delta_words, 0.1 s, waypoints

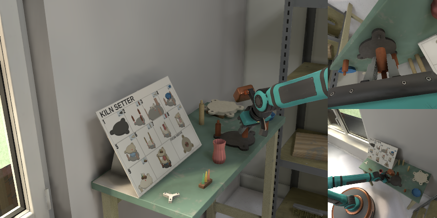R 297 708 1520, -25 78 57, -92 0 -40, 22. Camera 789, -1 37 93, 100 3 0

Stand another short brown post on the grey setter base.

R down 35 ccw 1 close 22
